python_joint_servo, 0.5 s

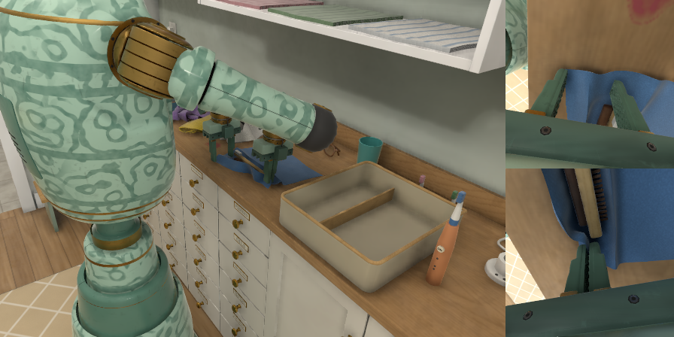R joints 68 27 -91 94 -140 96 -50, 416 -103 22, -8 1 -100, 100 -1 -8, 2. L joints 70 30 -98 104 89 -90 15, 387 103 14, 0 -1 -100, 100 0 0, 53. Torso joints 385. Base. Camera -200 -851 600, 52 70 -49, 81 -58 3
right.servo_j([1.182, 0.472, -1.585, 1.635, -2.439, 1.677, -0.878])
right.gripper.move(0.002)
left.servo_j([1.216, 0.517, -1.718, 1.807, 1.560, -1.564, 0.267])
left.gripper.move(0.053)
torso.move(0.385)
base.move(0.000, 0.000, 0.000)

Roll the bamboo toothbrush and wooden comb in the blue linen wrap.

right.gripper.move(0.001)
left.servo_j([1.209, 0.515, -1.719, 1.797, 1.552, -1.557, 0.259])
left.gripper.move(0.050)
